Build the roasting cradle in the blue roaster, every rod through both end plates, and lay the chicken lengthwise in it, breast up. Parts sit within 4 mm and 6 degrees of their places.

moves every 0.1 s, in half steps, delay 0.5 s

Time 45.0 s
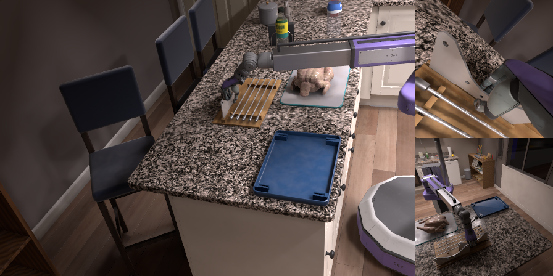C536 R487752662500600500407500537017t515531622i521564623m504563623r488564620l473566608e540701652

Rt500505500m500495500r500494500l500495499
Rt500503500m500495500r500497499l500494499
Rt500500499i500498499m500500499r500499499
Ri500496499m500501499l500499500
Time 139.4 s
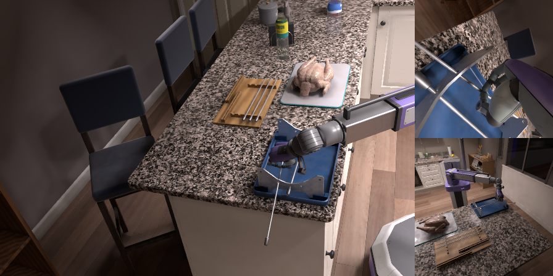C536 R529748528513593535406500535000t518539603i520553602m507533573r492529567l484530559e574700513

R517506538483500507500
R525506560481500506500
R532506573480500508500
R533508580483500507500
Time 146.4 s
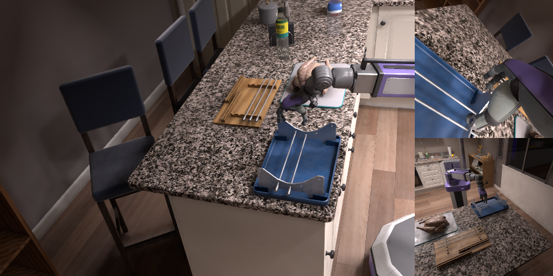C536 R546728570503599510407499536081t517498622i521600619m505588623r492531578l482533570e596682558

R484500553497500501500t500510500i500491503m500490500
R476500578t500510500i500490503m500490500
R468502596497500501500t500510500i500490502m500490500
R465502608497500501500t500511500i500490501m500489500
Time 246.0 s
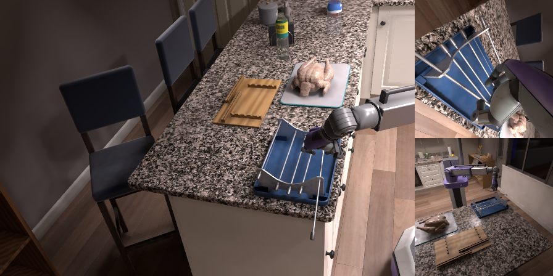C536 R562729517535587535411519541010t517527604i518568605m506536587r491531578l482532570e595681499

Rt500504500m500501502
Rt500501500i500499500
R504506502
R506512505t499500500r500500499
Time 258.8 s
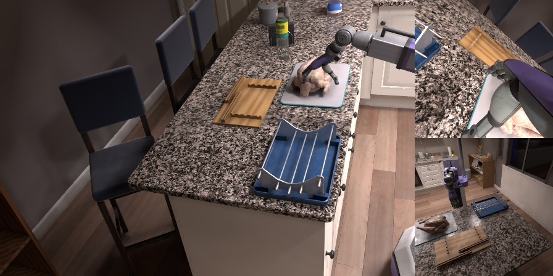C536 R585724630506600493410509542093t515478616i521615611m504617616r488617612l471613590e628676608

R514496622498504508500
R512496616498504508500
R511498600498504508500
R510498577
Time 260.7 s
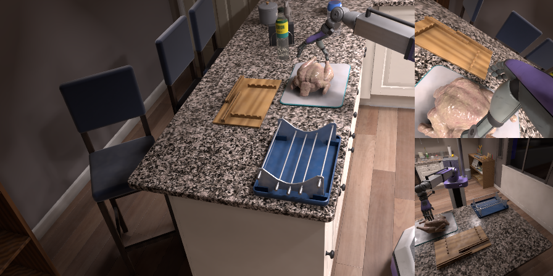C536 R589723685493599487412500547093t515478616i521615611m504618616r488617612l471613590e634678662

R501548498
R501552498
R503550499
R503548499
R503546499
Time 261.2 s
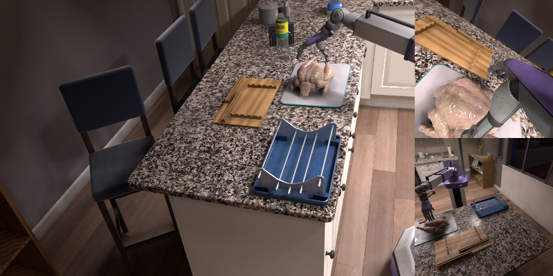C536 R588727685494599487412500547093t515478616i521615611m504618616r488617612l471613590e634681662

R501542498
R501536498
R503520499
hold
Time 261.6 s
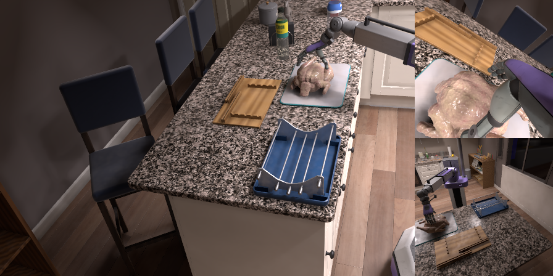C536 R588736685493599487412500547093t515478616i521615611m504618616r488617612l471613590e634688662

hold
Rt500502500i500502499m500497501r500499501l500498501
Rt500505502m500494503r500496503l500495504
Rt500505502m500494503r500496503
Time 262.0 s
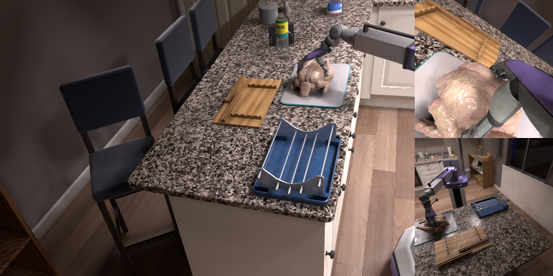C536 R588745685493599487412500547093t515478616i521615611m504618616r488617612l471613590e634697662

Rm500495503r500495503l500495504
Rm500496503r500494503l500495504
Rm500496503r500494503l500495504
Rt500501501m500495503r499495503l501496503
Rt500502501m500494502r499495503l501495503
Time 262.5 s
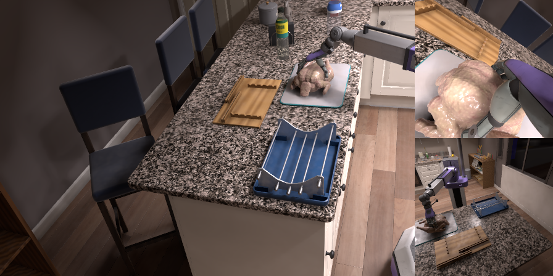C536 R588746685493599487412500547093t515480616i521617610m504615617r488616613l471610592e634697662

Rt500503502m500499500r500494503
Rt500503502r500492502l500497502
Rt500503502r500492502l500497502
Rt500506501i500497502m500497501r499498501l500504498
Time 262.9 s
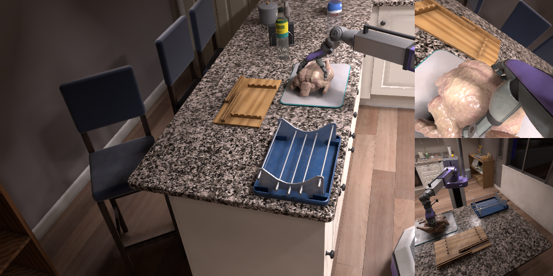C536 R588745685493599487412500547093t515484618i521617610m504608622r488611616l471603597e634697661

Rt500524503i500489505m500492502
Rt501541501i499482506m500487502
R500500500t502546499i499482505m500485501r500497501
Rt502545499i500482505m500483501r500495502
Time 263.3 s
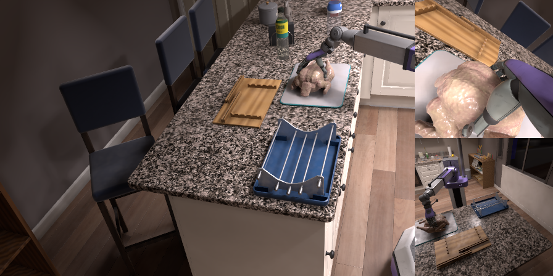C536 R588745685493599488412500547093t515486620i521617610m504606622r488608618l472599600e634697661

Rt501542499i500481506m501482502r500494502l500499501
Rr500494502
hold
hold
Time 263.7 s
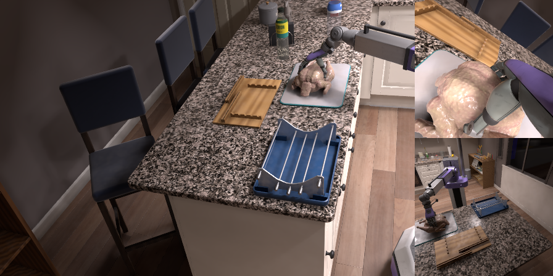C536 R589745684493599488412500547093t515491621i521612613m504605623r488608618l472602598e634697661

hold
Rt499542498r499497501
hold
hold
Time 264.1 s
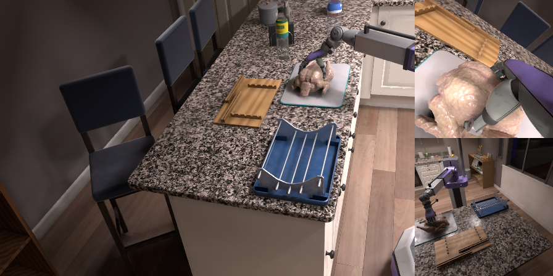C536 R589745684493599488412499547093t516494622i520610614m504603623r488606619l472602598e634697661

R500500504497498501500
R501498507494498503500t498541497i501483504
R502494510491500504500
R503492511488500505500
R506490510488500505500
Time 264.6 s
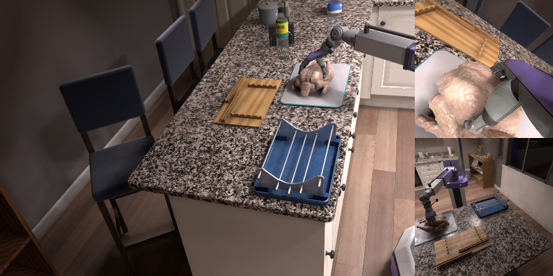C536 R589745684493599488412500547093t516495623i520610614m504603623r488606619l472601598e634696661

R509486509487500507500t498539497m501481501r499494502
R507484508488500505500
R507482508488500505500
R508480511487500507500
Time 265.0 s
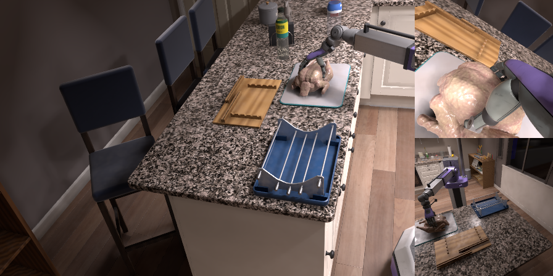C536 R589745685491598483411500547093t516496623i521611614m504604623r488607619l472601598e635697664

R510480512486500509500
R509480514486500509500
R510482512487500507500t504538497m502480501r499497501
R511474514487500507500
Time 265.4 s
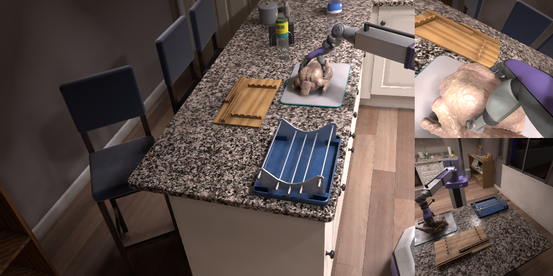C536 R589744687487596475411500546093t513497623i521610614m503605623r488606619l472601598e637697669

R509474514485500508500
R509476514485500508500
R510482512487500507500t506538497m501479501r499492502
R511484513487500507500
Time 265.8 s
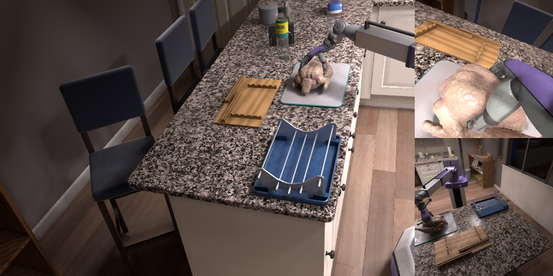C536 R590742689482593467411500546093t512497623i521610614m503605623r488605619l472601598e640697674

R510486512487500507500
R509484514485500508500m502479501r498495502
R509480514487502507500
R508464511490502506500
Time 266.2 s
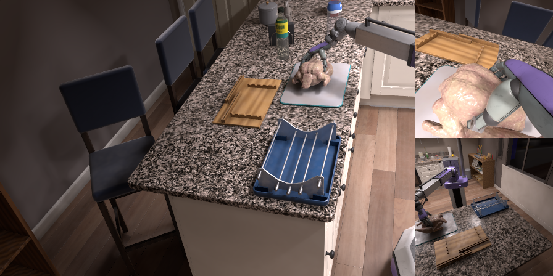C536 R591740691479589459411500546093t512497623i521610614m503605623r488605619l472601598e642697679

R506446505494500503500t506537497r498493502
R504424500t504541496i500483504m502484501r500495501
R503416495499500502500
R496416478r501498501
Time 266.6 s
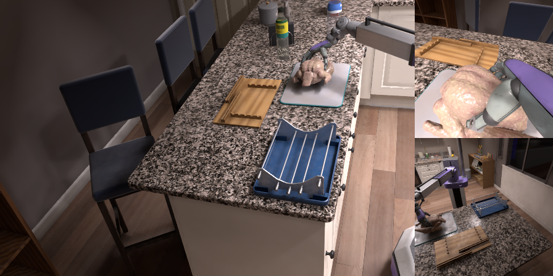C536 R593738693475583451411500546093t513497623i520609614m502605623r488603620l472601598e644698684

R488426458499500502500
R480442429499498502500
R476456411498498504500t508539497i501483505r501493502
R473466400
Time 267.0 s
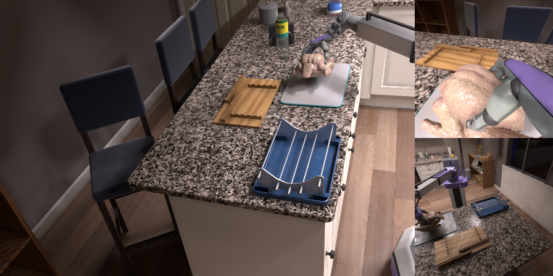C536 R593727694473581448411500546093t511498623i520610614m502605623r487603620l472601598e646690687

R471468399498498504500
R471468399
R473468403498498504500
R473466403
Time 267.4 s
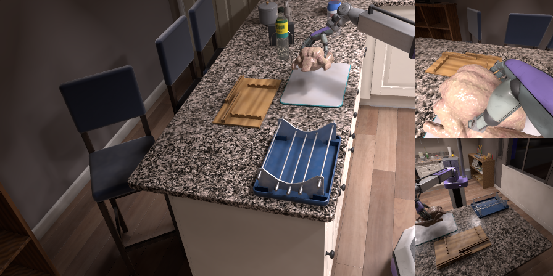C536 R590717682472580447411500546093t510498623i520610614m502606623r487605620l472601598e643682677

R473466400498498504500
R473466400498498504500
R473468403
R473468405498498504500
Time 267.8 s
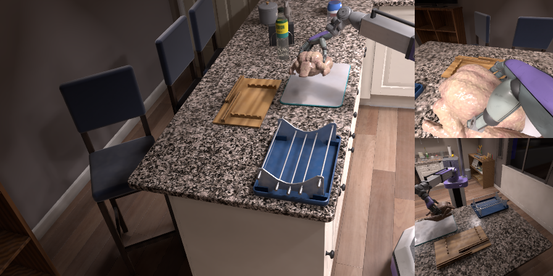C536 R584714664472579446411499545093t512498623i520610614m502606623r487604620l472601598e640680663

R473466403
R474468401498498504500
R474466401498498504500
R473468403498498504500
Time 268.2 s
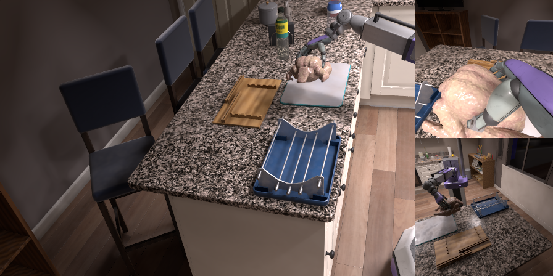C536 R578709642471578445410498544093t512498623i520610614m502606623r487604620l472601598e636677642

R473466403498498504500
R473468403498498504500
R473468403498498504500
R473472403498498504500
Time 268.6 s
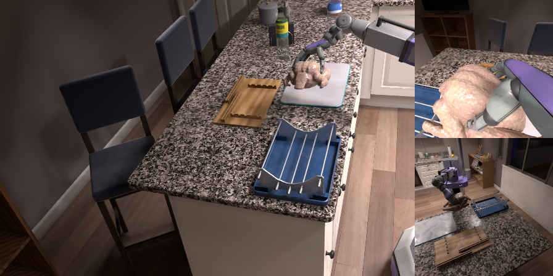C536 R572705623470577443410497543093t511498623i520610614m502606623r487604620l472601598e632674626

R474474401496498503500
R474480401496498503500
R474484401498498504500
R473490403498498504500
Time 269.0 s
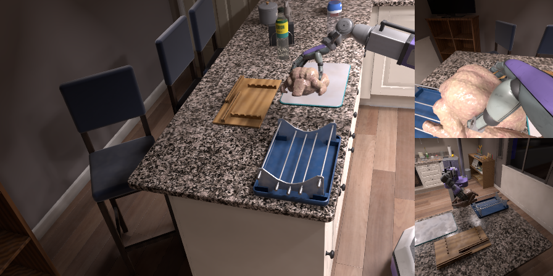C536 R566700604470576442409496542093t512498623i520610614m502606623r487604620l472601598e628671610

R473496403498498504500
R473502403498498504500
R474508401498498504500t507540496m502482501
R475510404498498504500
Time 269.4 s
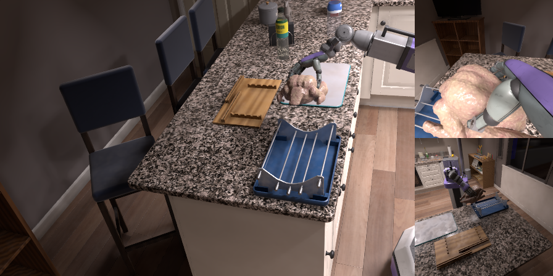C536 R560698583470574440409496541093t512498623i520610614m502606623r487604620l472601598e624671594

R477510409t505540496m502483501
R481506427498500504500
R487502446
R496496473
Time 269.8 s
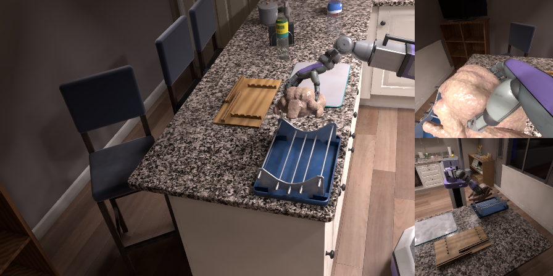C536 R554700564469573439408495540093t511498623i520610614m502606623r487604620l472601598e620673578

hold
hold
hold
hold
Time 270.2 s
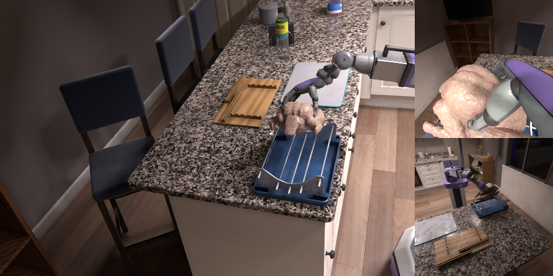C536 R549704549469572438408494540093t511498623i520610614m501606623r487604620l472601598e617676568

hold
R504488505
hold
hold
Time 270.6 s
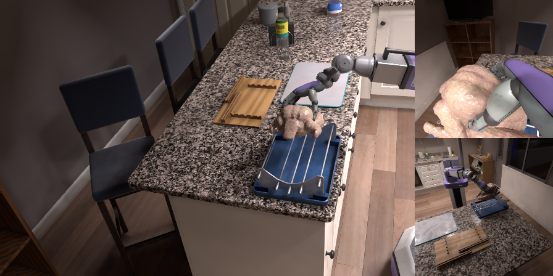C536 R549704547468572438408494540093t510498623i520610614m501606623r487604620l472601598e616677565

R505488503
hold
hold
R506506501506500501500
R506524501511500501500
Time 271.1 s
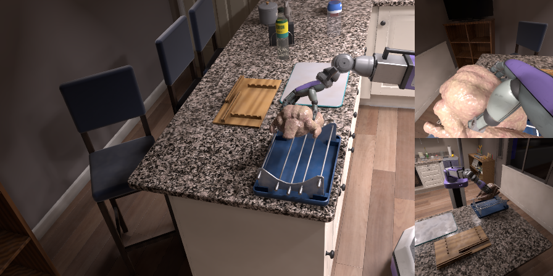C536 R549704547468572438408494540093t510498623i520610614m501606623r487604620l472601598e616677565

R507546499514502498500
R505554498515504497500
R505554498515504497500
R504548500512502499500
R506542501
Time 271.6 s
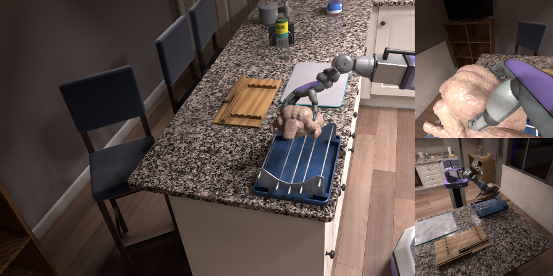C536 R549706547468573439408493540093t510498623i520610614m501606623r487604620l472601598e616678565

R506536501504500500500
R504528500505500498500
R503522499507500499500
R503510495508500497500
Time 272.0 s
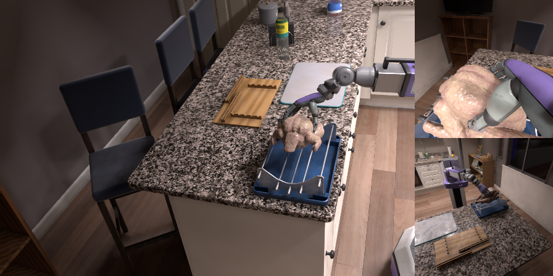C536 R549718546469579447409491541093t511498623i520610614m501606623r487604620l472601598e616685561

R502500492511500497500
R500494491513500496500
R500494491513500496500
R500494491513500496500
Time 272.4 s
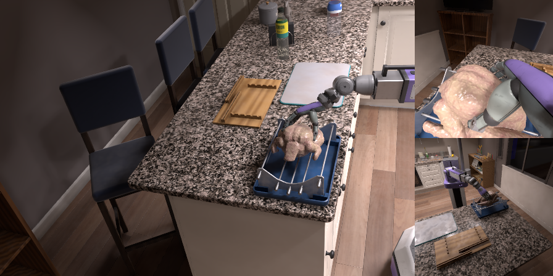C536 R549727546469580449409491541093t511498623i520610614m501606623r487604620l472601598e616692560

R500494491513500496500
R500494491513500496500
R500494491513500496500
R500492491511500497500
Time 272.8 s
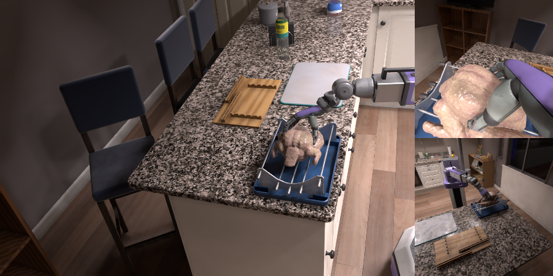C536 R548730545471584455409490540093t511498623i520610614m501606623r487604620l472601598e615694557

R501492494511500497500t503540496r501495501
R502494492511500497500
R502494492513500497500
R500496491513500497500t502540496r501499501
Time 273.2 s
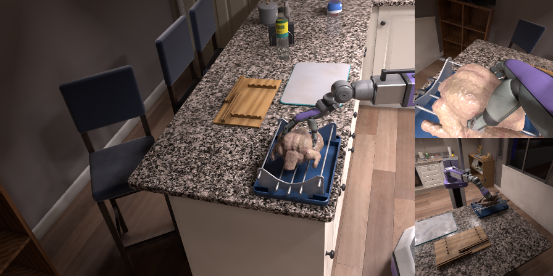C536 R548732542475589463408490539093t512498623i520610614m502605623r487604620l472601598e613693552

R499494493513500497500
R499496493513500497500r501496501
R499494493511500497500
R503498495506500497500t504542491i500480506m502467499r500491502l500498501
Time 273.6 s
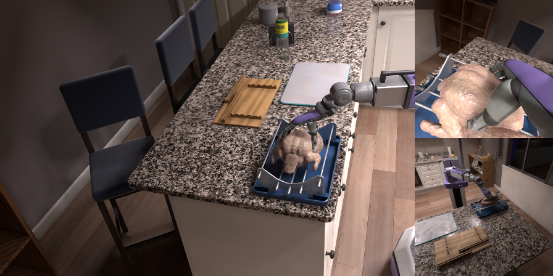C536 R547733541477592468408490538093t512498623i520610614m502605623r487603620l472601598e611692549

R505496498i500476507l500496502
Rl500494503
Ri500478505m502470499r501493502l500494503
hold
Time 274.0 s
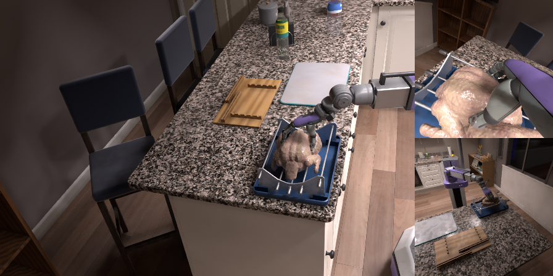C536 R546734540478595476408489538086t512505624i521605616m502607622r488605620l472601598e610692545

R505506498t502527497i499488503m501483501r500496501l500499500
Rt500505500i500498500m500497500r500499500l500503499
Rt500501500i500501499m500501500r500501500l500504498
Rt501500500l500503498
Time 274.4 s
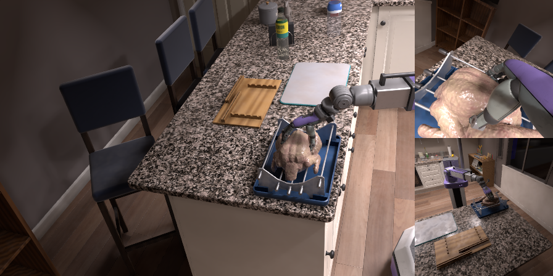C536 R546733539478595478408487538084t511504623i521603619m503604622r487602620l472596601e609692544

Ri500500499m500500501r500501500l500503498
Rt502501501m500500501
Rt502499501i500503499m500502500r500504498l500503498
Rt504490500i500507496m500504498r500507496l500506496
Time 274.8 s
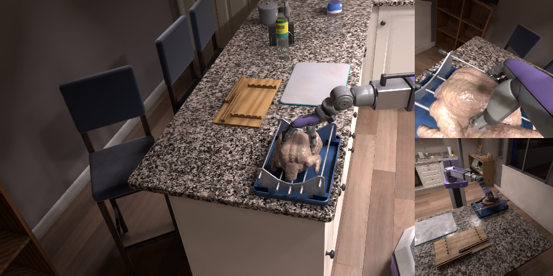C536 R546734539477595478408487538088t510502623i521604619m503605621r488603620l472596601e609692544

Rt506482495i500512492m501506495r500509494l500511493
Rt503482493i500513490m501509493r500510493l499513490
Rt503487493i500509493r500510493l498512489
Rt500495497i500503498m500503498r500506496l499507493
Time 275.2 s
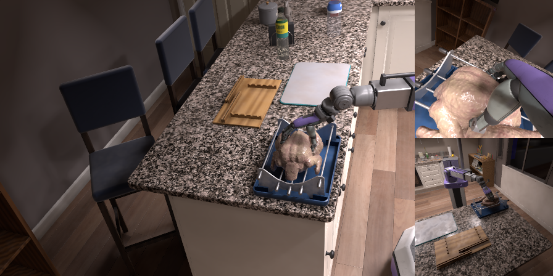C536 R546734539478595478408488538093t509499623i521608616m503610621r487606619l472600599e609692544

Rt500499499i500499501m500498501r500501499l500503497
Ri500498502r500498501l501500500
Ri500497502r500497502l501499501
Ri500497502l501498502
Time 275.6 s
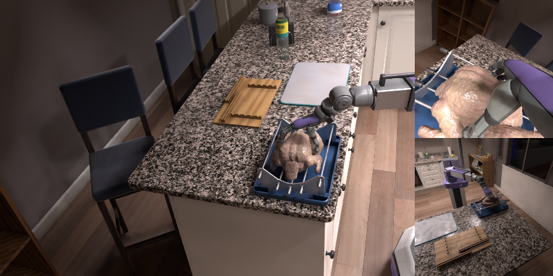C536 R546734539479595478408489537093t515479617i521622607m504619614r487619611l471614589e609692544

Ri500497502l501498502
Ri500497502l501498502
Ri500497502l500498502
hold
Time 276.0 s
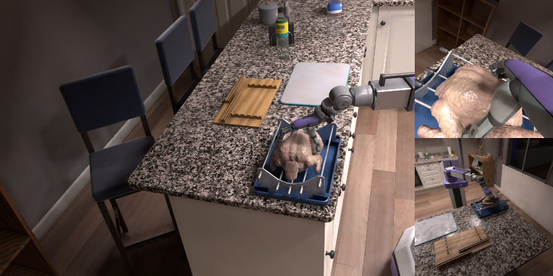C536 R546734539480595478408489537093t515478616i521619609m504617615r487618611l471616587e609692544

Rl500499501
R502500501
hold
hold
R502498501
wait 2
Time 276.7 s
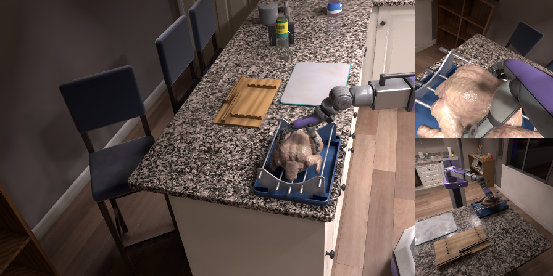C536 R546734539480595478408489537093t515478616i521615611m504617615r487618612l471613590e609692544

R502482501
R502464501
R502446501
R502436501
R504430500
R508428497
R519424494
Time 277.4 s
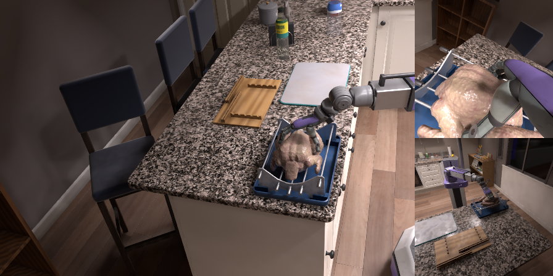C536 R546734539480595478408489537093t515478616i521615611m504617615r487618612l471613590e609692544

R528418490
R538414488
R539416486
R534432491
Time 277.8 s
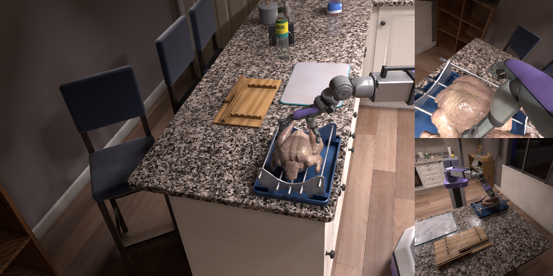C536 R546721539480595478408489537093t515478616i521615611m504617615r487618612l471613590e609680544

R524450492
R513474497
hold
hold
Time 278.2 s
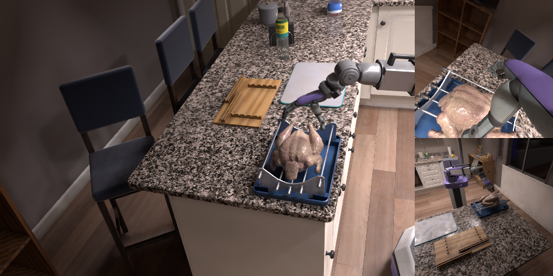C536 R551708537479595478408489538093t515478616i521615611m504617615r487618612l471613590e612670542

hold
hold
hold
hold
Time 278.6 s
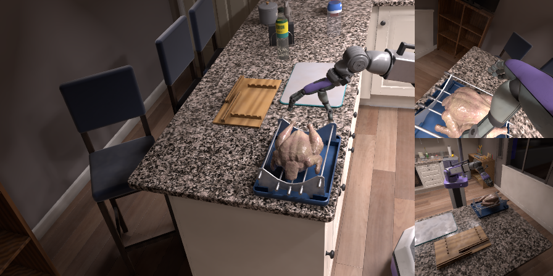C536 R556697535480595478408489537093t515478616i521615611m504617615r487618612l471613590e617662541

hold
hold
hold
hold
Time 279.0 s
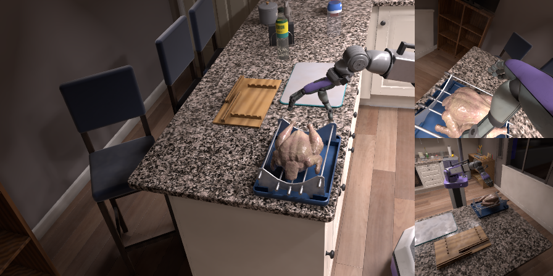C536 R555697535480595478408489537093t515478616i521615611m504617615r487618612l471613590e617662541

hold
hold
hold
hold
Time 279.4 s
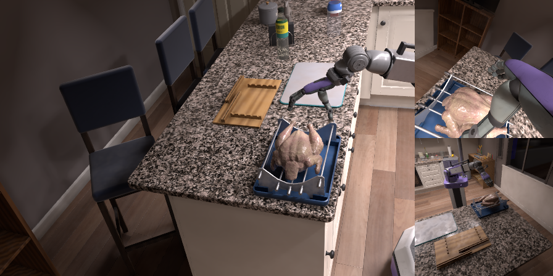C536 R555697535480595478408489537093t515478616i521615611m504617615r487618612l471613590e617662541

done
